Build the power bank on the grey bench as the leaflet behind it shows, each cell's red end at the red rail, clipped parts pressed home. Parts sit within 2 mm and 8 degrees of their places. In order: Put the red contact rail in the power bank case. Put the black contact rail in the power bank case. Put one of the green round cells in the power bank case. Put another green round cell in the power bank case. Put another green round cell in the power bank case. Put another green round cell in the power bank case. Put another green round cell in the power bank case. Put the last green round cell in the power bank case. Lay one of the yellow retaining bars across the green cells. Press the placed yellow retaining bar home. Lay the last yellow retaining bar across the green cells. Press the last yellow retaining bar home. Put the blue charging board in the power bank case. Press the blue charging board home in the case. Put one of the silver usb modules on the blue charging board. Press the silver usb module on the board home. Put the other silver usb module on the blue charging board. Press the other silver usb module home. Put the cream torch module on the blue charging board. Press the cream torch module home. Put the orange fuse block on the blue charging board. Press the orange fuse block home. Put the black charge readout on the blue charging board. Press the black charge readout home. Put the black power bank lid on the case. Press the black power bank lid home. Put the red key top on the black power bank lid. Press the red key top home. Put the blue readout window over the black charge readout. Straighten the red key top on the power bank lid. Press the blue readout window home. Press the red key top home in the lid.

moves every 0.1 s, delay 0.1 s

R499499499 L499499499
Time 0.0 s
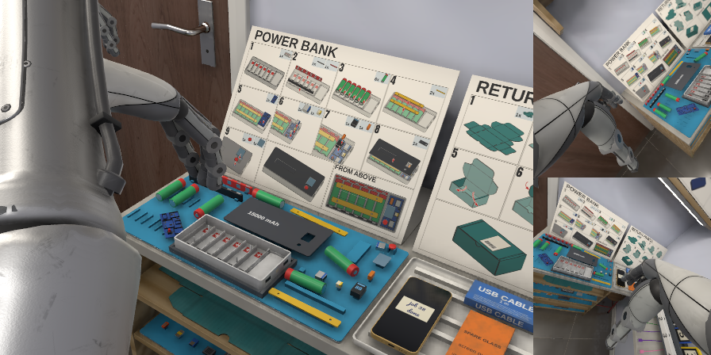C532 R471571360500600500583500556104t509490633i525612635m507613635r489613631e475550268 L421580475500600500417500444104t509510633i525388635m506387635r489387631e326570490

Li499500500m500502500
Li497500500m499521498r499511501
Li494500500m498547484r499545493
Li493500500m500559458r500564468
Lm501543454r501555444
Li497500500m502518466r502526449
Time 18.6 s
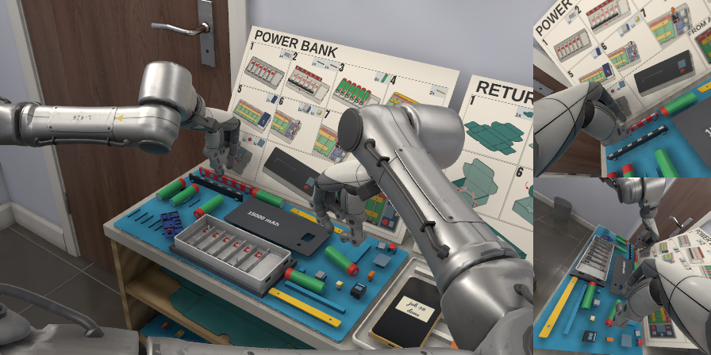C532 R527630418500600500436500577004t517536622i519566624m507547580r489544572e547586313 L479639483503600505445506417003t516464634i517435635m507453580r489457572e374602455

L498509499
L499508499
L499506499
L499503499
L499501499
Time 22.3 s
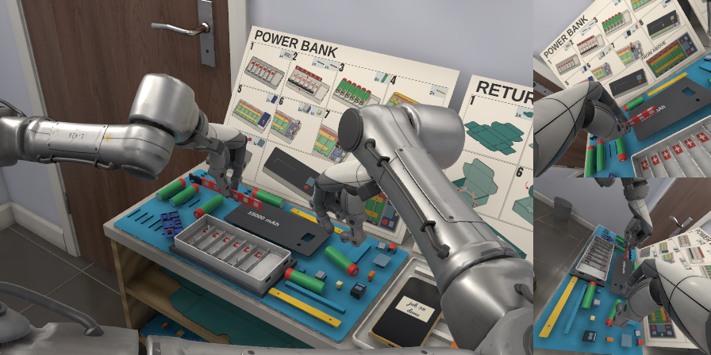C532 R527630418500600500436500577004t517536622i519566624m507547580r489544572e547585313 L484632451504600505445506417000t517457634i518441635m507451568r489453560e385607451

L503506470e515508491
L502508481e509507493
L500508491
L499505496
hold
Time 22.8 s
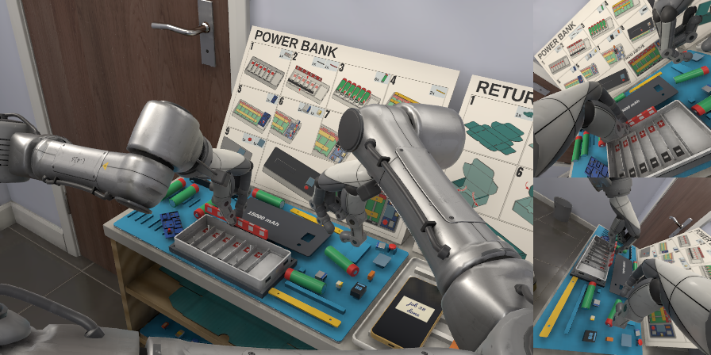C532 R527630418500600500436500577004t517536622i519566624m507547580r489544572e547585313 L486636438503600505445506417000t517457634i518441635m507451568r489453560e391610447

hold
hold
L499500499501499499500
L498501498503499498500
L498501498504499497500
L498501499504499498500
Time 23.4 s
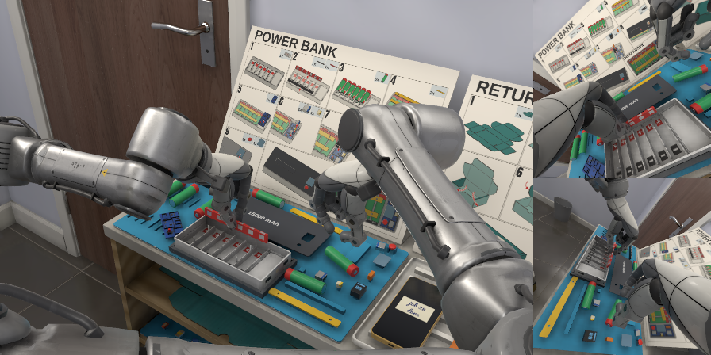C532 R527630418500600500436500577004t517536622i519566624m507547580r489544572e547586313 L486637437504600507446508416000t517457634i518441635m507451568r489453560e391611447

L499502499503499499500
L499503499
L499503500
L499502501
hold
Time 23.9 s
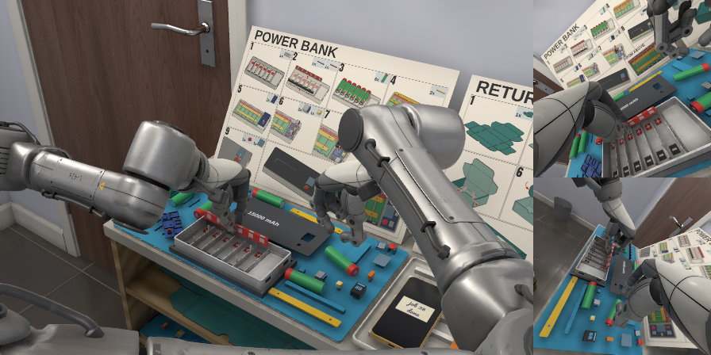C532 R527630418500600500436500577004t517536622i519566624m507547580r489544572e547586313 L486638437506599511447513416000t517457634i518441635m507451568r489453560e391613446

L498500501
hold
hold
hold
Lt501494498i500506498
Lt500499500i500501500
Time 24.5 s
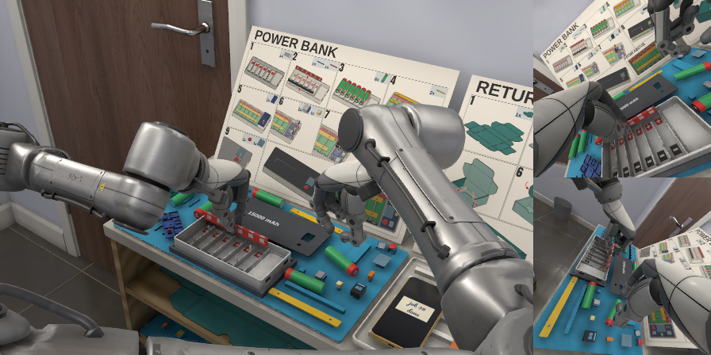C532 R527630418500600500436500577004t517536622i519566624m507547580r489544572e547586313 L486639438506599511447513416000t517457634i518441635m507451568r489453560e390613446

Lt500501500i500499500
hold
Lt500501500i500499500
Li500499500
Lt500504500i500496500
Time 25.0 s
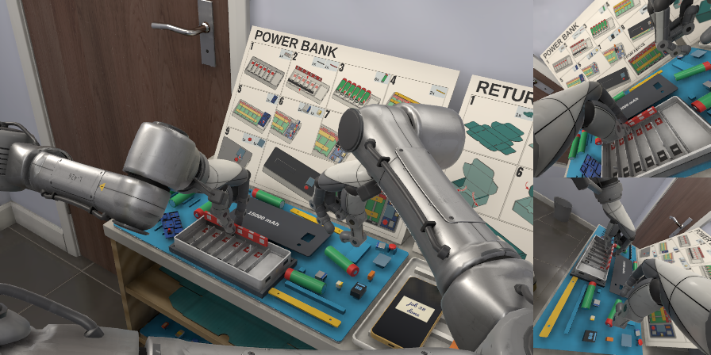C532 R527630418500600500436500577004t517536622i519566624m507547580r489544572e547586313 L486639438506599511447513416000t517459634i518439635m507451568r489453560e390613446

hold
Lm500500502r500501502
Lt500502500i499499500m500501505r500503506
Lm500503506r500503507
L499498499i499500500m500500506r500502507
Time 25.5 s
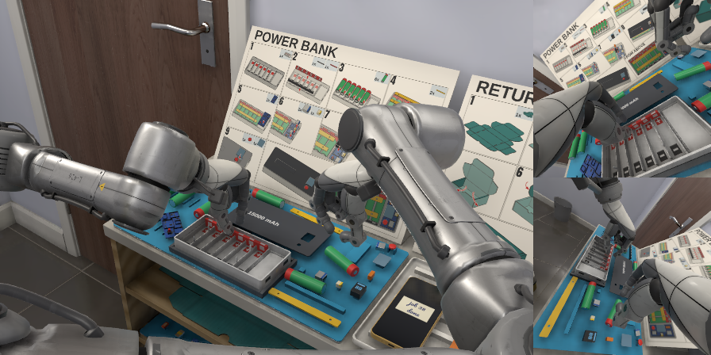C532 R527630418500600500436500577004t517536622i519566624m507547580r489544572e547586313 L486639438506599511447513416003t516463634i517435635m507452571r489455564e390613446

L499495499m500500503r500501506
L499492500m500500502
L498491504m500500502
L496491512498500501500m500500502
L492491522496500502500m500500502
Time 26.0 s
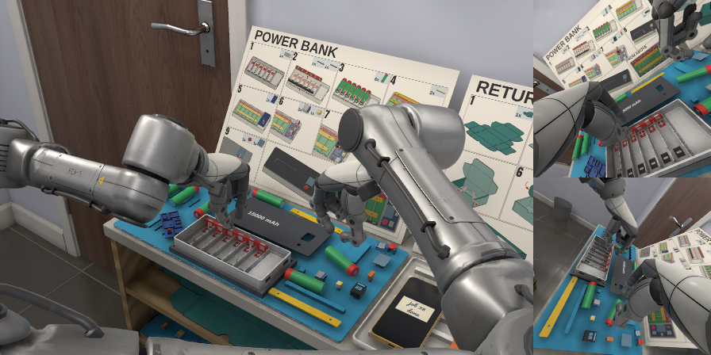C532 R527630418500600500436500577004t517536622i519566624m507547580r489544572e547586313 L486636439506599511447512416003t516464634i517435635m507453576r489457571e390612447

L489492533495501503500m500500502e483485514
L487494542494501504500m500500502
L485496547493501504500m500500502
L485498549493500504500m500500502
L485500548494500504500
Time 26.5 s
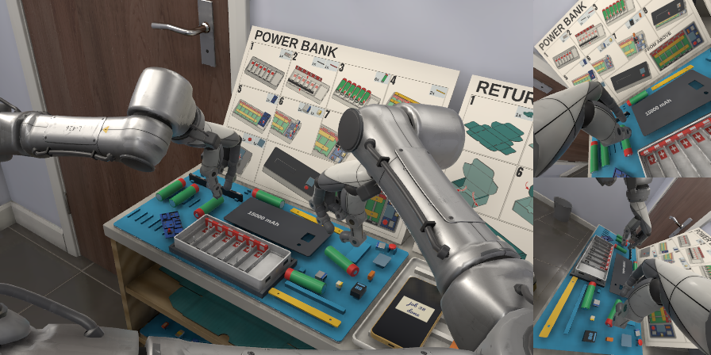C532 R527630418500600500436500577004t517536622i519566624m507547580r489544572e547586313 L479633459499600499446499416003t516464634i517435635m507453579r489457571e381605453

L486503542495501504500
L489507535495501503500
L492509524497500502500e495495503
L495510512e497499501
L498508504
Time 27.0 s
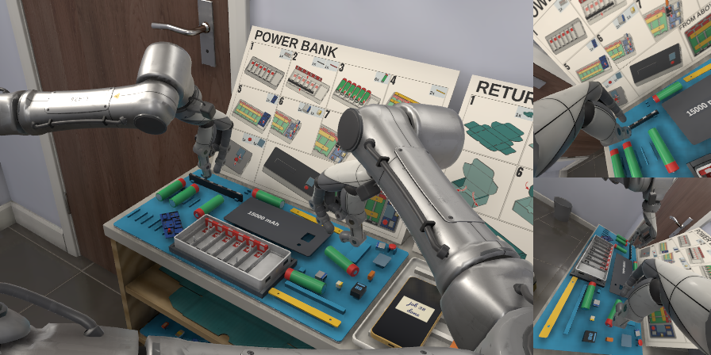C532 R527630418500600500436500577004t517536622i519566624m507547580r489544572e547586313 L474637477493599490445488417003t516464634i517435635m507453580r489457571e375600457

L499504500
hold
hold
hold
L499503499
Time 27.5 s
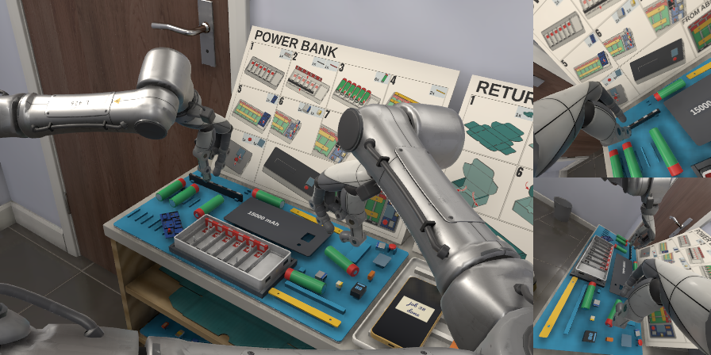C532 R527630418500600500436500577004t517536622i519566624m507547580r489544572e547586313 L474639478493599491445489417003t516464634i517435635m507453580r489457571e374600456

L499508499
L499509499499500500500
L499507500
L499505500
L499503499
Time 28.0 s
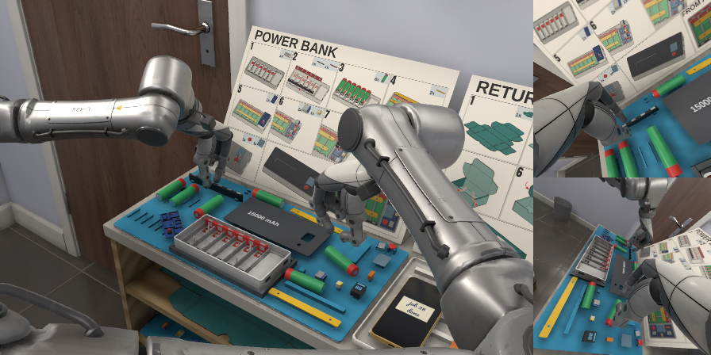C532 R527630418500600500436500577004t517536622i519566624m507547580r489544572e547586313 L473643478493599490445488417003t516464634i517435635m507453580r489457571e374602456

L499501499
hold
L500500500
hold
L499499499
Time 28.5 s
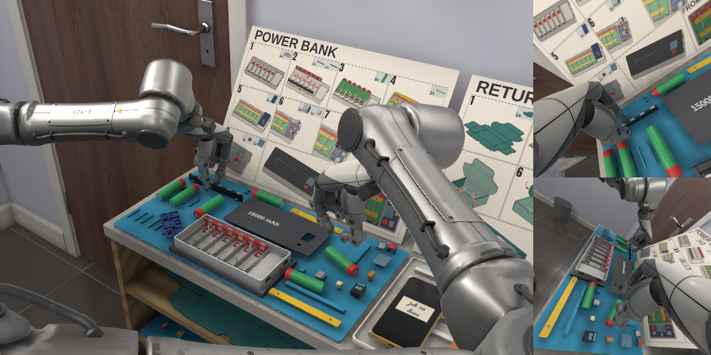C532 R526630418500600500436500577004t517536622i519566624m507547580r489544572e547586313 L474644478493599490445488417003t516464634i517435635m507453580r489457571e374603455

hold
Lt500498500i500502500
Lt501495500i501505500
hold
Lt501496500i501505500
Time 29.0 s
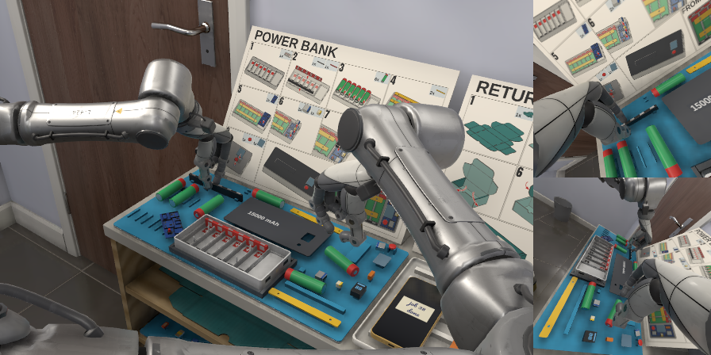C532 R526630418500600500436500577004t517536622i519566624m507547580r489544572e547586313 L473644478493599490445488417000t517461634i517438636m507453580r489457571e374603455

Lt500496500i500505500
Lt500498499i500502499
Lt501493497i501507497m500500499r500500499
Lt501487495i502512495m500500496r500500497
Lt501486495i502514494
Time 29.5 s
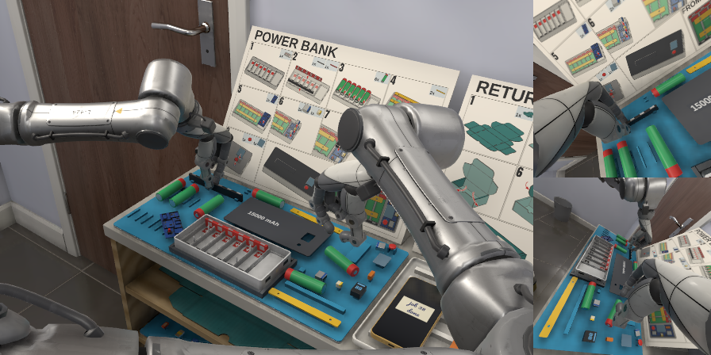C532 R527630418500600500436500577004t517536622i519566624m507547580r489544572e547586313 L473644478493599490445488417000t517458634i517441635m507453580r489457570e374603455

Lt501487496m500500496r500500497
Lt501488496m500500497r500500497
Lt501488496m500500497r500500497
Lt501488496m500500497r500499497
Lt501488496m500500497r500499497
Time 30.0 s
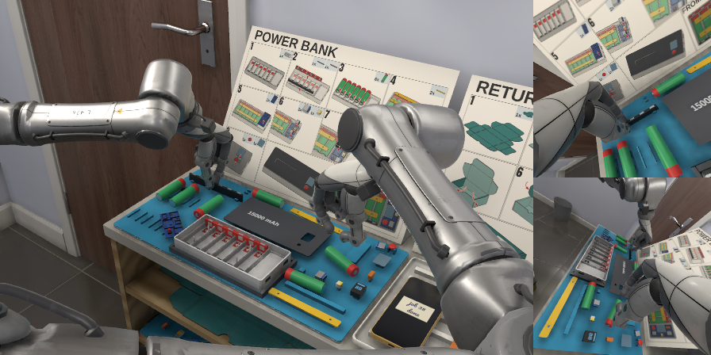C532 R526630418500600500436500577004t517536622i519566624m507547580r489544572e547586313 L473644478493599490445488417000t517457634i518441635m507453574r489457565e374603455

Lt500488496m500500497r500499497
L499497499t500488496m500500497r500499497
L499495499t500488496m500500497
L499493499t500488496m500499498r500499498
L499487496t500488496m500499498r500498499
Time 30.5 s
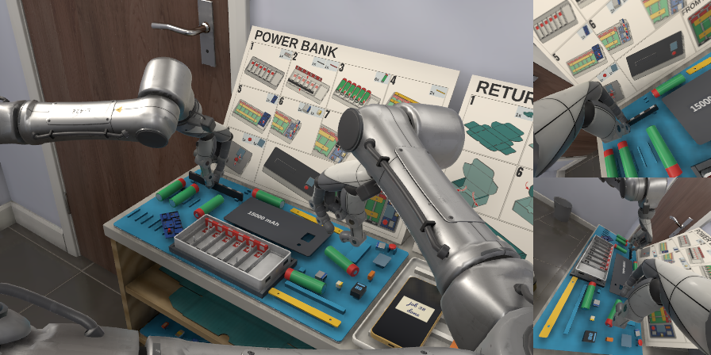C532 R527630418500600500436500577004t517536622i519566624m507547580r489544572e547586313 L473643478493599490445488417000t517457634i518441635m507453570r489455561e374603455

L500481490t500488495
L500480477t500488495
L500482464t500488495
L500487453t500488496
L500491448t500488496e512504496
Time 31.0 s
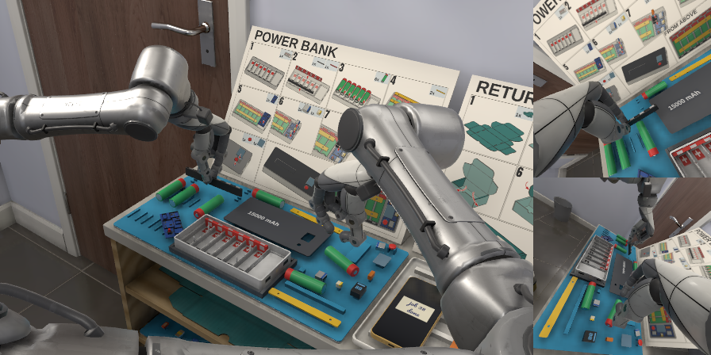C532 R526630418500600500436500577004t517536622i519566624m507547580r489544572e547586313 L474634466494599490445489417000t517457633i518441635m507452568r489453560e375601456

L500495446t500488496
L500497446t500487496
L501500446t500487496e520504494
L501501448t500487496e520489500
L500503455t500488495e518479505
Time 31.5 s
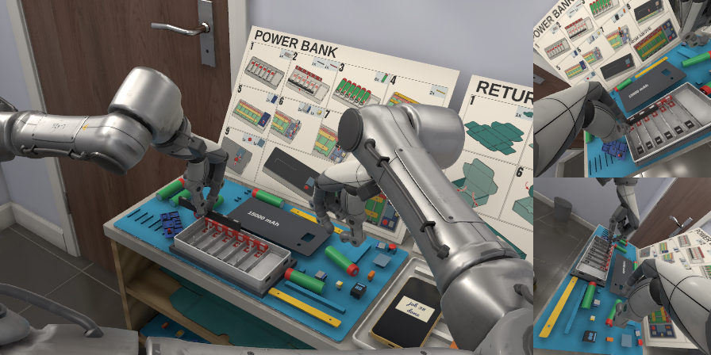C532 R527630418500600500436500577004t517536622i519566624m507547580r489544572e547586313 L474633440494599491445489417000t517457634i518441635m507452568r489453560e383605453

L500506464t500488495e515480505
L499509477t500488495e510491501
L499509487t500488496e505500498
L499505494t500488496
L499501498t500488496
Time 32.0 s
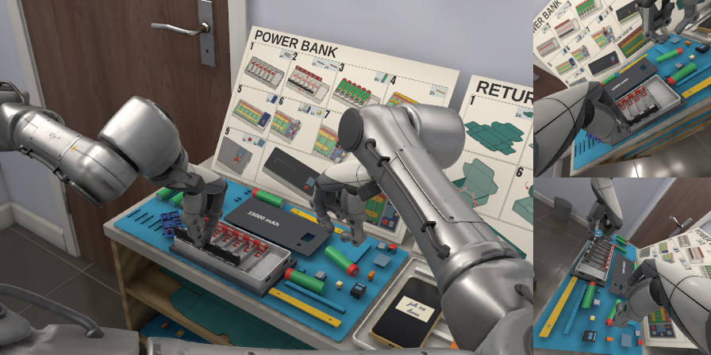C532 R527630418500600500436500577004t517536622i519566624m507547580r489544572e547586313 L475637424493599490445488417000t517458633i518441635m507452568r489453560e389598454

Lt500487496
Lt500487496
L499499500501500499500t500487496
L499500500503500498500t500488495
L498501499504500497500t500488495
L498502498505501496500t500488495
